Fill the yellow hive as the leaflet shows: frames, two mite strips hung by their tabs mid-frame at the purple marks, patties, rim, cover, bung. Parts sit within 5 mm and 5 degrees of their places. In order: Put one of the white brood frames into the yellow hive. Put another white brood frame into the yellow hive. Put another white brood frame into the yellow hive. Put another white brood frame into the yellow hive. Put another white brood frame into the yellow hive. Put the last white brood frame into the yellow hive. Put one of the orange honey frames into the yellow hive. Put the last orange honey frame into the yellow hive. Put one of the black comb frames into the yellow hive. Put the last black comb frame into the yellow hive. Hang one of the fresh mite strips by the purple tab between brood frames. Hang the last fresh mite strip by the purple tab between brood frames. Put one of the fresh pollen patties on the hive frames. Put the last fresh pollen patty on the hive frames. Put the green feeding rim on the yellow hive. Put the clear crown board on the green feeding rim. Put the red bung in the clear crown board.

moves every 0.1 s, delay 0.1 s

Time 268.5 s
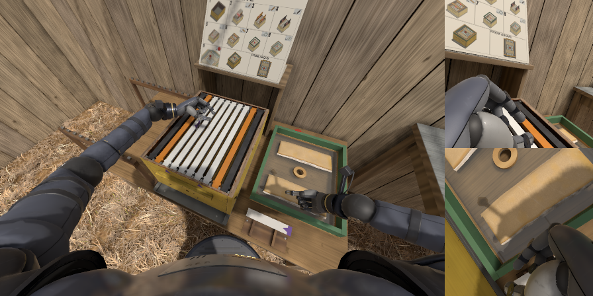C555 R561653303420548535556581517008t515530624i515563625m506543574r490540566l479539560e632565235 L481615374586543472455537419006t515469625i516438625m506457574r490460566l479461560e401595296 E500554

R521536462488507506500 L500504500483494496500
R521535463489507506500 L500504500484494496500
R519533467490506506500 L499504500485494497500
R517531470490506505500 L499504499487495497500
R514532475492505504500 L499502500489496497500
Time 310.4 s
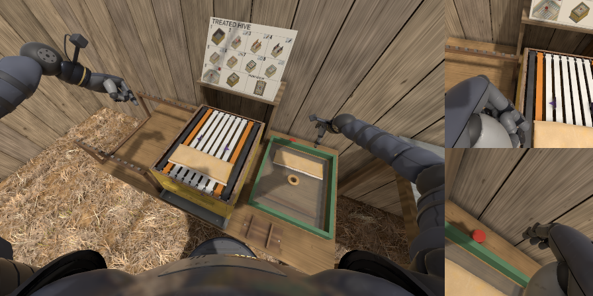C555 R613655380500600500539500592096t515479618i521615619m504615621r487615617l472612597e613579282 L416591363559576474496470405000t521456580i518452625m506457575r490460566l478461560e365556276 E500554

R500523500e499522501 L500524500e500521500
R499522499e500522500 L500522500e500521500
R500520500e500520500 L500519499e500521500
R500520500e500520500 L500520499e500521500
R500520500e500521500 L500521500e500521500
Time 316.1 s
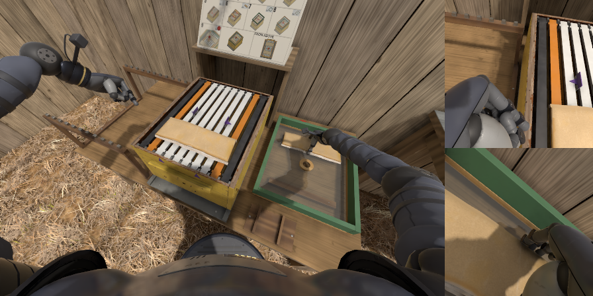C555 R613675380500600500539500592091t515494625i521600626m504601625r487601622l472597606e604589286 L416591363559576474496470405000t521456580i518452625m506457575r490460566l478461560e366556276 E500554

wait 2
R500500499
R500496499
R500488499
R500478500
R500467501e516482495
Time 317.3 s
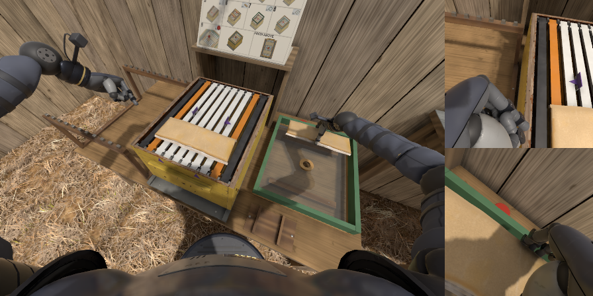C555 R612650379500600500539500592090t516495625i521599626m504600625r487600622l472597606e614578281 L416591363559576473496470405000t521456580i518452625m506457575r490460566l478461560e365556276 E500554

R486451498500501500500
R485451497e508480498
R485451498
R484452498
R479455499
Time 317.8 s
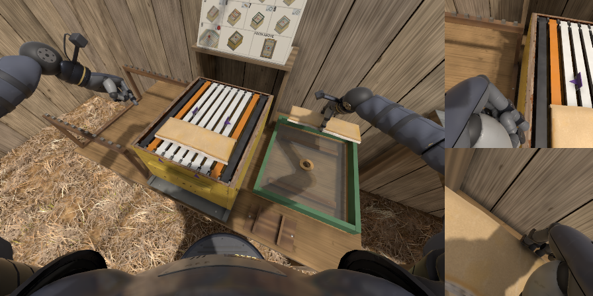C555 R605625378500600500540500591090t516494625i521599626m504599625r488599622l472597606e619569278 L416591363559576473496470405000t521456580i518452625m506457575r490460566l478461560e365556276 E500554

R474457501
R467463503
R461470505t500548499i499473502
R456480508
R453487509e480498526
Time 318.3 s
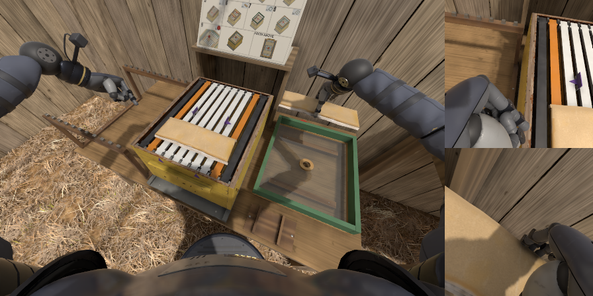C555 R588606380500600500540500591090t516494625i521599626m504599625r488599622l472597606e617564284 L416591363559576473496470405000t521456580i518452625m506457575r490460566l478461560e365556276 E500554

R452494510e477499527
R452497510e475499527
R452500510
R453499510
R453499510
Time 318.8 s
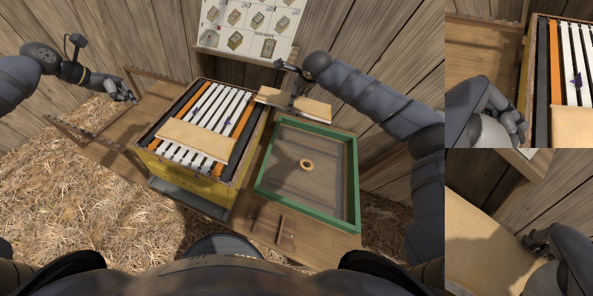C555 R562605385500600500540500591090t516494625i521599626m504599625r488599622l472597606e604564297 L416591363559576473496470405000t521456580i518452625m506457575r490460566l478461560e365556276 E500554

R452499510
R451500510t499547499i500473502
R452500510e463498521
R453499510e461496520
R453498510e460497517
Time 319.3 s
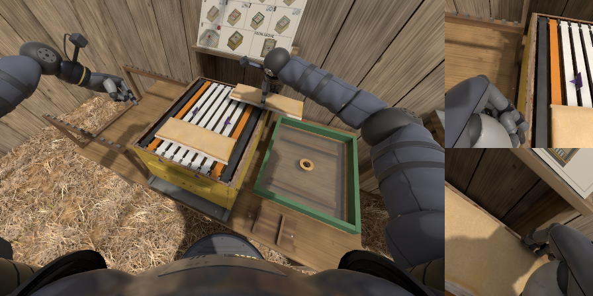C555 R537605391500600499540501592090t515494625i521599626m504599625r488599622l472597606e586566309 L416591363559576473496470405000t521456580i518452625m506457575r490460566l478461560e365556275 E500554

R452499510e457498515
R452499510e454496514
R452498510e453495511
R454499510e452495508
R458501509e453495505
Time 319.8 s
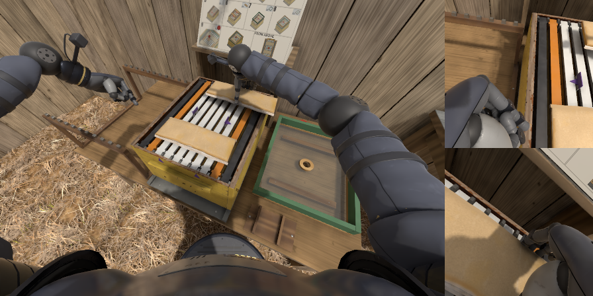C555 R511606396500600499540501592090t515494625i521599626m504599625r488599622l472597606e562564317 L416591363559576473496470405000t521456580i518452625m506457575r490460566l478461560e365556275 E500554

R464503509e456496502
R472505508e464493500
R479506507e471492499
R487504505e479494499
R492502503
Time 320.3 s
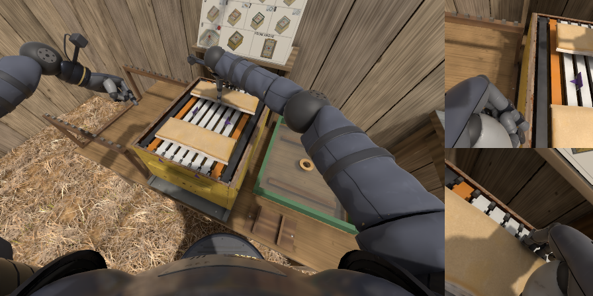C555 R495609401500600499540501592090t515494625i521599626m504599625r488599622l472597606e541561318 L416591363559576473496470405000t521456580i518452625m506457575r490460566l478461560e366556275 E500554

hold
Rt499546499r500490501
hold
R500498500500501500500
hold
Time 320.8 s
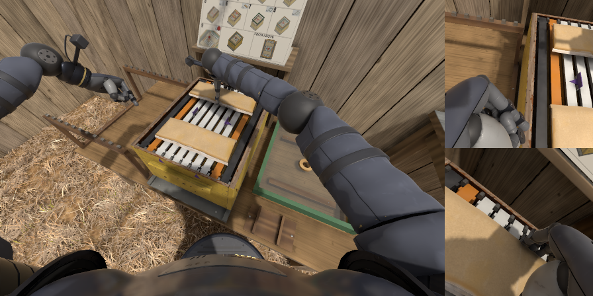C555 R494610402500600500540500592090t515494625i521599626m504599625r487599622l472597606e537561317 L416591363559576473496470405000t521456580i518452625m506457575r490460566l478461560e365556275 E500554

hold
hold
R501498499
R501500500500500499500
R500503502499499497500
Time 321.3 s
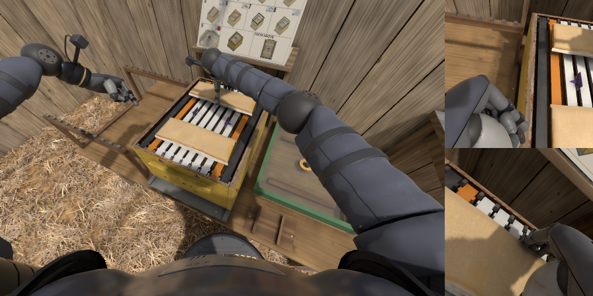C555 R494610402500600500541500591090t515494625i521599626m504599625r487599622l472597606e536561317 L416591363559576473496470405000t521456580i518452625m506457575r490460566l478461560e365556275 E500554

R499506502499499497500
R499508501
R500509500500500499500
R500507499t499545500
R500503499
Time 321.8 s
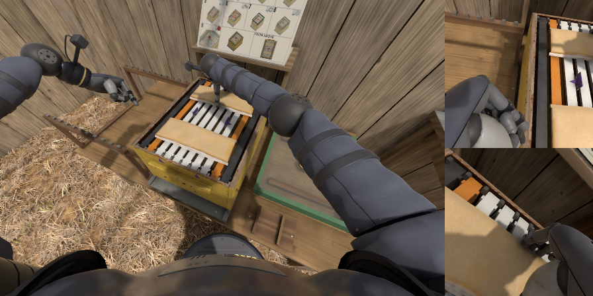C555 R493615403503600498540500592090t515494625i521599626m504599625r487599622l472597606e532562316 L416591363559576473496470405000t521456580i518452625m506457575r490460566l478461560e365556275 E500554

hold
hold
R500502500t499534502i500480502m500491501r500493501
Rt499511502i500493501m500497500r500498500
Rt500499500i500501500m500501500r500501500l500501500
Rt500499500i500502500m500502500r500502500
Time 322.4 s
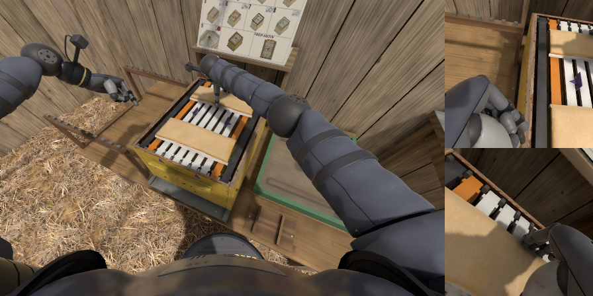C555 R493616403503600499540500592092t515492624i521599626m504599625r487599622l472597606e531562316 L416591363559576474496470405000t521456580i518452625m506457575r490460566l478461560e365556276 E500554

Rt500499500i500503500m500503501r500503500l500503499
Rt500499499i500502499m500504500r500503500l500504498
Rt500491495i500509495m500512496r500512496l500508495
Rt501490494i500513493m500513495r500510497l501509494
Rt500494496i500514492m500507497
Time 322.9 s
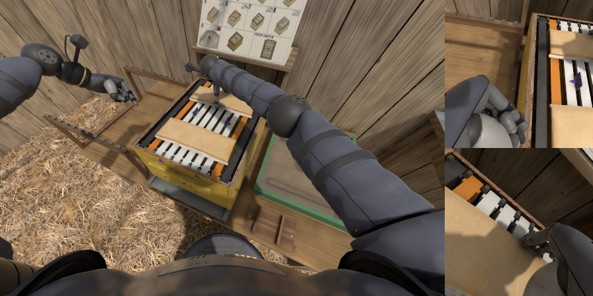C555 R493616403504600499540500592096t515486622i521604625m504607624r487607621l472602604e531563316 L416591363559576474496470405000t521456580i518452625m506457575r490460566l478461560e365556276 E500554

Rt501500500i500507496m500501500l500505497
Rt500502502i501502499m500498501
Rt501501501l499504497
Rt500501500l499503498
Ri500502499
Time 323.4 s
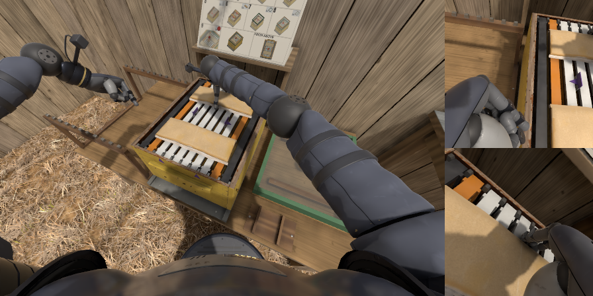C555 R493616403503600499540500592096t516481620i521611622m504613622r487613619l473608600e531563316 L416591363559576474496470405000t521456580i518452625m506457575r490460566l478461560e365556276 E500554

hold
R500498500t499497498i500506496m500502498r500502498l499503498
R500493500t499497499
R500486499
R502474497500498500500 L501500499500499501500
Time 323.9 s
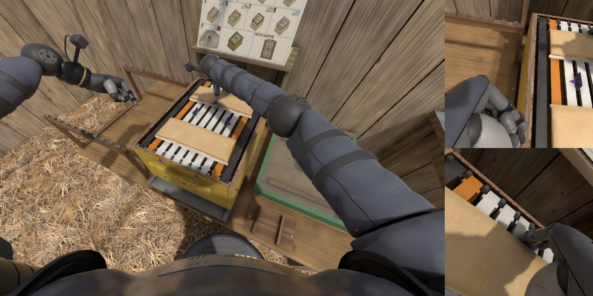C555 R493615403503600499540500592096t515480618i521613621m504614621r487614617l472612597e531562316 L416591363559576473496470405000t521456580i518452625m506457575r490460566l478461560e365556276 E500554

R505465494500496500500e525482507 L502499498500498502500
R510469486501492500500 L504499495501495504500
R515480477501488499500 L506499492501492506500
R520490471500484499500 L508498489501489507500
R522495468500482500500 L509498489501488508500
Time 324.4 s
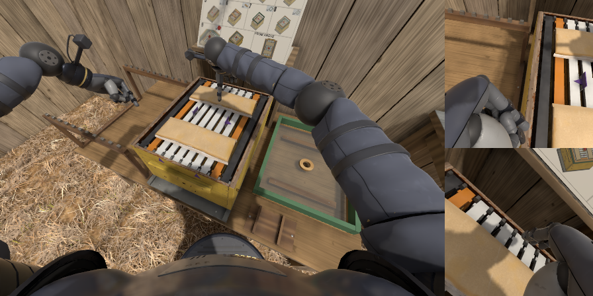C555 R497600397504600501529498596096t515479618i521613621m504615620r487615617l471612597e549556319 L417591362556580478505471405000t521456580i518452625m506457575r490460566l478461560e364555273 E500554

R523498466500481500500 L509500488501488509500
R522498465501481500500 L509499489501488509500
R522499465501481499500e551502484 L509499489501487509500
R522498466500481499500e547499482 L509499489501487509500
R522498466500481499500e544498480 L509499488501488509500
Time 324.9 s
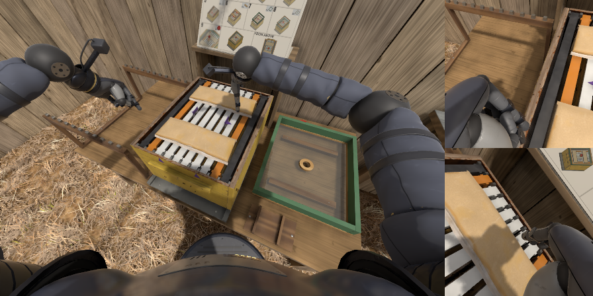C555 R509599380505600505496495600096t515479618i521613621m504615620r487615617l471612597e579559314 L422591356546588492531475408000t521456580i518452625m506457575r490460566l478461560e362553270 E500554

R522499466500481500500 L510500489501488509500
R522499466501481500500 L510500489501488509500
R522498467501481500500 L510499489501488509500
R522498467500481499500 L510499489501487509500
R522497467500481499500 L510500489501487509500
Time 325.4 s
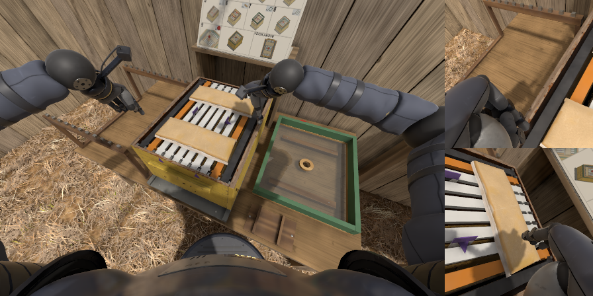C555 R521597362504600509461493592096t515479618i521613621m504615620r487615617l471612597e602559301 L426591351532595503554485418000t521456580i518452625m506457575r490460566l478461560e364551274 E500554

R522498467501481499500 L510500489501488509500
R522498466501481500500 L509500489501488509500
R522498466500481500500 L509500490501488509500
R522498467500482499500 L510500490501488509500
R521498470501483499500 L509500490501488508500e519488522
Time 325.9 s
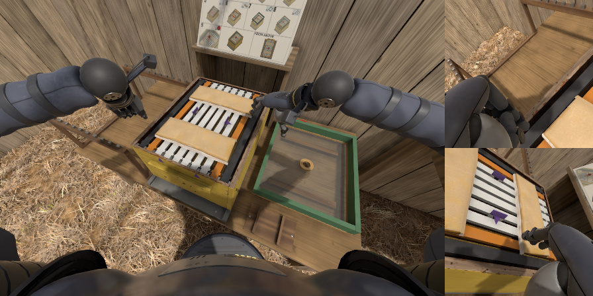C555 R532596344502599512432492573096t515479618i521613621m504615620r487615617l471612597e619557282 L430591345514598511574497433000t521456580i518452625m506457575r490460566l478461560e371550285 E500554

R518498473501484500500 L508500491501490507500e518482519
R513498480500488500500e512494475 L506499494500493506500e513488514
R508499488500493500500 L504500496500495504500e509494510
R503499495 Le506494505
R501501499499499500500
